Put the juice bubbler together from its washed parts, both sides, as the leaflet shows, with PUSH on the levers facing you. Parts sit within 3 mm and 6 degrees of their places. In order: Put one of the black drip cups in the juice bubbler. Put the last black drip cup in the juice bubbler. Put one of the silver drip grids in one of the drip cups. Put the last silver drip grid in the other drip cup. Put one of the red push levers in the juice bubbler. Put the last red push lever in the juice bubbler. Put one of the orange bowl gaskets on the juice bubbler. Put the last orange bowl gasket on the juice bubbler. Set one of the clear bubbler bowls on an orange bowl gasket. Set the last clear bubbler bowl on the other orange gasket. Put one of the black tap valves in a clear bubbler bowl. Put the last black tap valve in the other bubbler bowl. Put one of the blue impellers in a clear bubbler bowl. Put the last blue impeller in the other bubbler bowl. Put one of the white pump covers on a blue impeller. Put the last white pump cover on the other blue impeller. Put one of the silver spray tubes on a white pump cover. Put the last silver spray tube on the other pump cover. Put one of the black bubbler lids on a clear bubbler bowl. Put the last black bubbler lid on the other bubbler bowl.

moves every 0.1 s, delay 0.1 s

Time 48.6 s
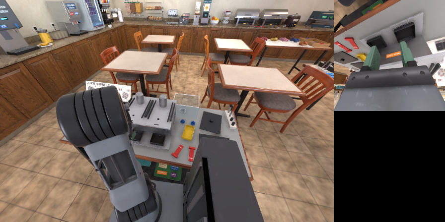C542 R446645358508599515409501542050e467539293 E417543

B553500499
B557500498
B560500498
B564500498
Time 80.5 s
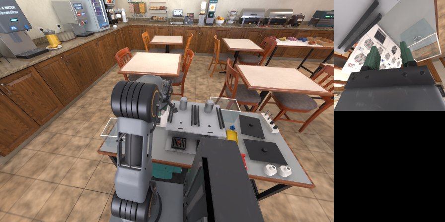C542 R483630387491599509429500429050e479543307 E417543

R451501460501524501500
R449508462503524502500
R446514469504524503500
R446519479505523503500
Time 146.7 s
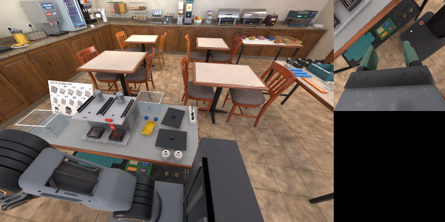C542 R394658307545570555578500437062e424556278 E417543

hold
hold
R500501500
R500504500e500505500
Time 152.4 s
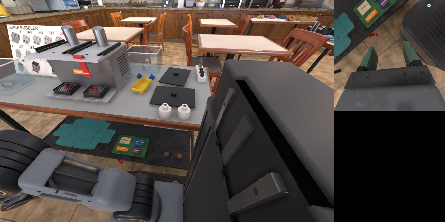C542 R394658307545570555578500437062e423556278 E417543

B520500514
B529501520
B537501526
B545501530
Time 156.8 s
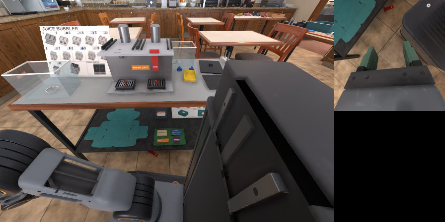C542 R394658307545570555577500437062e423556278 E417543

hold
B500500500
R500502500
R500509500e500509500
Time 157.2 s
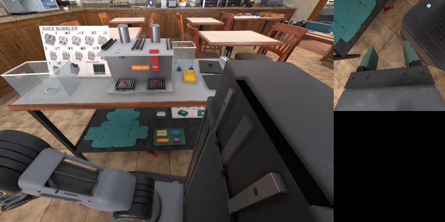C542 R394659307545570555578500437062e423556278 E417543

R500517500e500518500
R500523500e499523500
R500525500e498523500
R500525500e498523500
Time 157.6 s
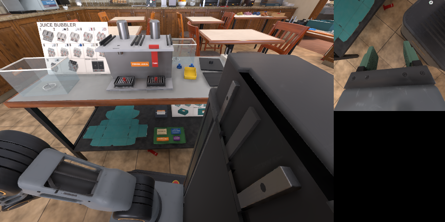C542 R394660307545570555578500437062e423557278 E417543

R500523500e499522500
R500521500e500521500
R500518500e502519500
R500511500e505515500
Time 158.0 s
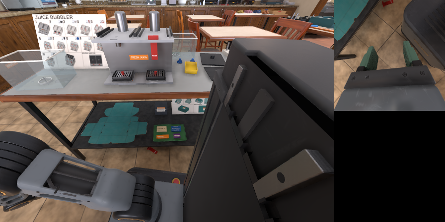C542 R394660307545570555578500437062e423558278 E417543

R500504500
hold
hold
hold
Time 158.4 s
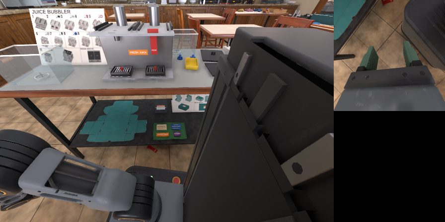C542 R394658307545570555578500437062e424556278 E417543

hold
R502501500499503501494
R504502499499506501500
R505502499499507502500
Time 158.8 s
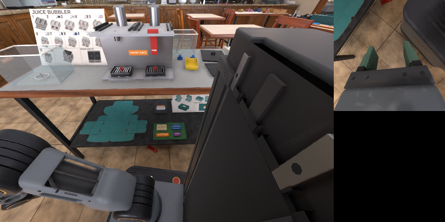C542 R395659307547571553575500434056e424556279 E417543

R505503499499507502500
R506502499499507502500
R505502498498507502500
R505502498498507502500
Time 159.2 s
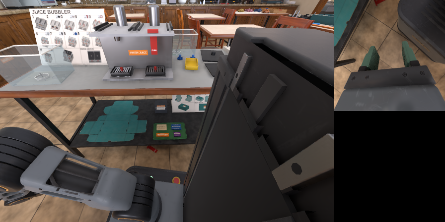C542 R397659306550573546568501426056e424556280 E417543

R505503499499507502500
R505503499499507502500
R505503498498508502500
R507503497498512503500
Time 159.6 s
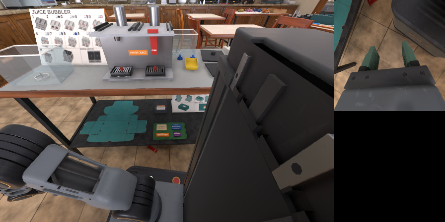C542 R399661306553576538557501418056e425555281 E417543

R509504496498516503500
R510504496497518504500
R509504495497519504500
R508504495498519504500
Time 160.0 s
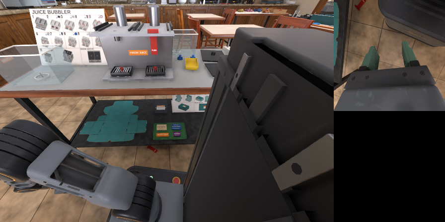C542 R403662304556580522536501407056e426555285 E417543

R507503495498518503500
R506502495498518503500
R505502495498519503500
R504503495498519503500
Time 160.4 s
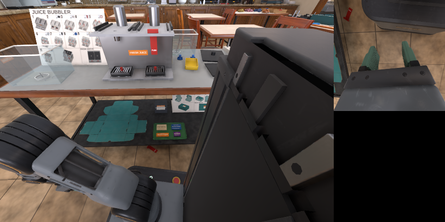C542 R406664301555583502505499400056e427554288 E417543

R504502496498518503500
R503501496498518502500
R502501496498519502500
R501501496499519502500
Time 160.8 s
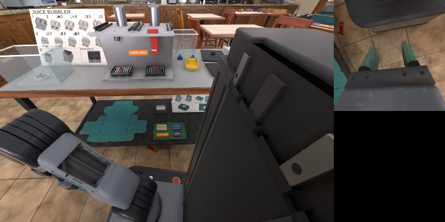C542 R407664300551585487481497402056e429553291 E417543

R500501497499519502500
R500501498498518502500
R500500498498518502500
R499499498499519501500
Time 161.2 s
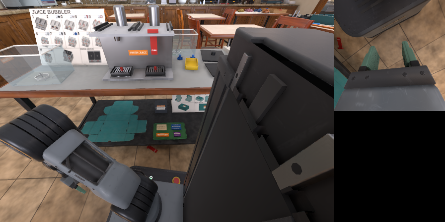C542 R407665298543586472454494411056e431553294 E417543

R497499499499519501500
R497500501498519501500
R498499501498519501500
R498499501498518500500
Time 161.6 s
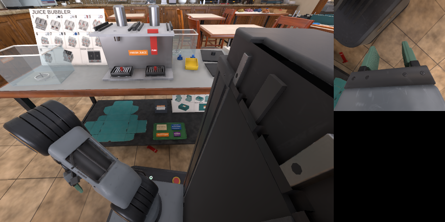C542 R406664298532585459431492428056e434552297 E417543

R497499503498518500500
R496499504498519500500
R496498504498519501500
R496498505498519500500
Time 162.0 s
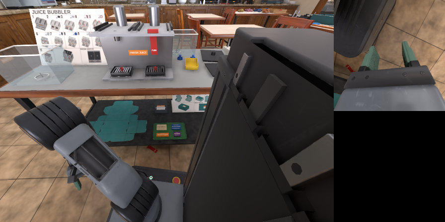C542 R404664300519584450414490450056e436552300 E417543

R496498506498519500500
R497498507498518500500
R497498509498518500500
R497498510498519500500
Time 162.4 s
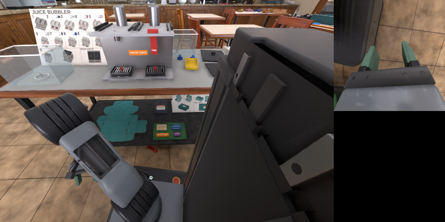C542 R403663303504583444403489477056e439551303 E417543

R497498510498519500500
R498497511498518499500
R498498513497518499500
R499498514497519500500
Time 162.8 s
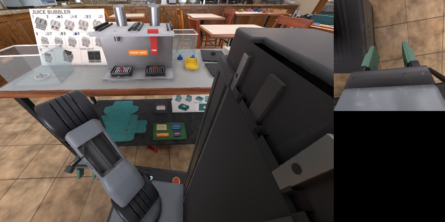C542 R402662309487580442401490508056e442551306 E417543

R500498515497519500500
R501498516497519500500
R502498517497518499500
R504498518497518499500
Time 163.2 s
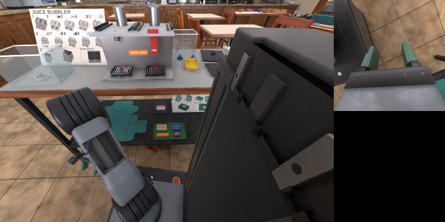C542 R402661316471578444407492536056e446550309 E417543

R505498520497518500500
R507499521497519500500
R509499522497519500500
R512499523497518500500
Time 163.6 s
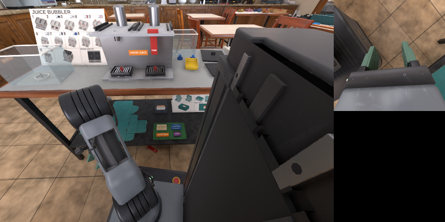C542 R406660325456575451421494561056e451550312 E417543

R514499525497518500500
R518500526497519500500
R521501526497519500500
R525502526497518500500
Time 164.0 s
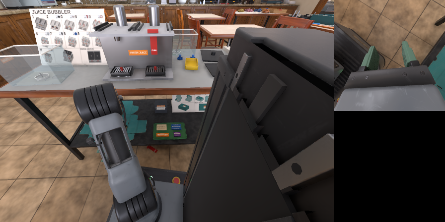C542 R413660335445573460439497579056e458550316 E417543

R528502527497518500500
R533503527497518500500
R539505526498518500500
R544507524498517501500
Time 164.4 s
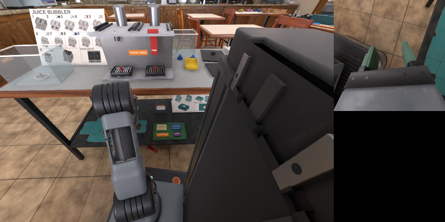C542 R427662347435571473462500593056e467551320 E417543

R547509522499516501500
R548512519499514501500
R548516516499511501500
R546522514500509501500
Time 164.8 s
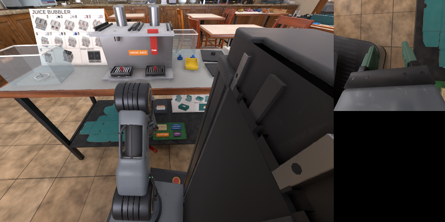C542 R450668356429569488485502599056e480555326 E417543

R542529512501508502500
R535536511501507502500
R527538510500505502500
R518534507500503502500
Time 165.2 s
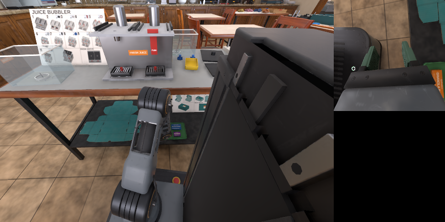C542 R463681360426567494494501600056e493567336 E417543

R511525504501502501500
R505513502
R501504501
hold
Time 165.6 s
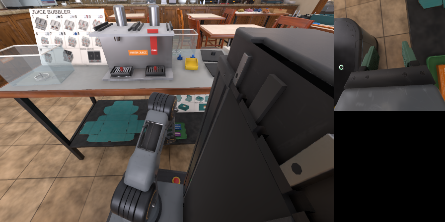C542 R466688361425566496495500600056e496574339 E417543

hold
R503512501499501501500
R507525502499501502500
R507532501499501502500
R506533500500502502500
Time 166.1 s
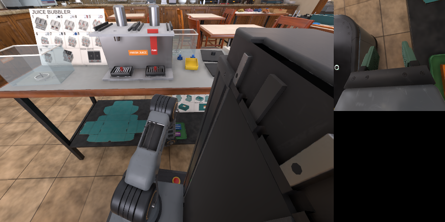C542 R468695362423564496496501600056e499582343 E417543

R505534499500502502500
R504535498499502502500
R502536498499501502500
R501535499500501502500
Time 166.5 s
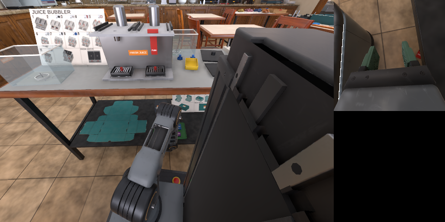C542 R470710361421561498499502600056e504598347 E417543

R501535501501502502500
R500535502501502502500
R499535502501502502500
R498535503501502502500
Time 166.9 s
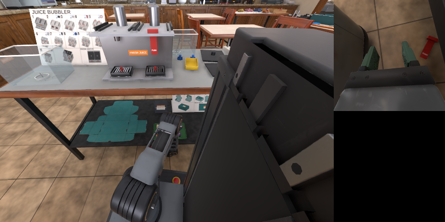C542 R470725362419558500501501600056e505614348 E417543

R497535505501502502500
R496535505501503502500
R494534505501505503500
R493533507501506504500
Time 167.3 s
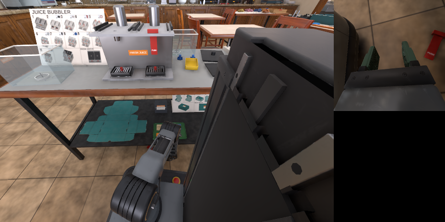C542 R468742364416555504505500600056e504632347 E417543

R494529514501509503500
R496523521501513502500
R501514526501515502500
R505507527501516501500
